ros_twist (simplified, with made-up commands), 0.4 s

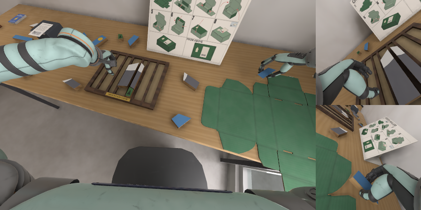R 521 -440 877, 0 0 -100, 82 57 0, 21, tips 13 23 104, 19 57 105, 6 57 105. L 525 226 874, 0 0 -100, -100 -7 0, 37, tips 13 -15 104, 20 -64 105, 5 -64 105. Base. Camera 191 3 1239, 41 3 -91, 5 -100 -1

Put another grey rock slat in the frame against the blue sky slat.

right_twist: {linear: {x: 0.000, y: 0.000, z: 0.000}, angular: {x: 0.00, y: 0.00, z: 0.00}}
right_gripper: {position: 0.006}
right_thumb: {thumb_x: 0.000, thumb_y: 0.000, thumb_z: 0.000}
right_index: {index_x: 0.000, index_y: 0.000, index_z: 0.000}
right_middle: {middle_x: 0.000, middle_y: 0.000, middle_z: 0.000}
left_twist: {linear: {x: -0.002, y: 0.019, z: -0.014}, angular: {x: -0.01, y: 0.00, z: 0.10}}
left_gripper: {position: 0.037}
left_thumb: {thumb_x: 0.000, thumb_y: 0.000, thumb_z: 0.000}
left_index: {index_x: 0.000, index_y: 0.000, index_z: 0.000}
left_middle: {middle_x: 0.000, middle_y: 0.000, middle_z: 0.000}
cmd_vel: {linear: {x: 0.000, y: 0.000}, angular: {z: 0.000}}
